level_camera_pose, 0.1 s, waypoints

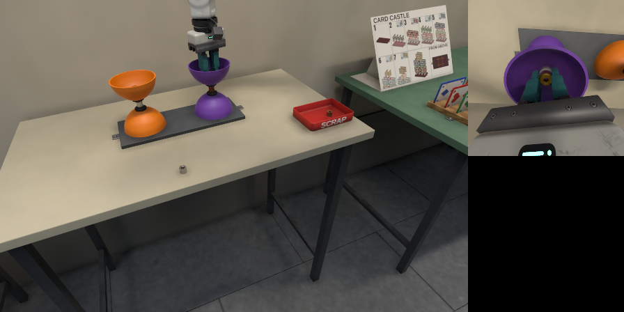R -87 321 828, 0 100 0, -81 0 -58, 24. Base. Camera 461, -3 61 79, 100 5 0
R478580457500600500419500442024 B500500500

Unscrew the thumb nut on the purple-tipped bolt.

R478580457500600500457500410033
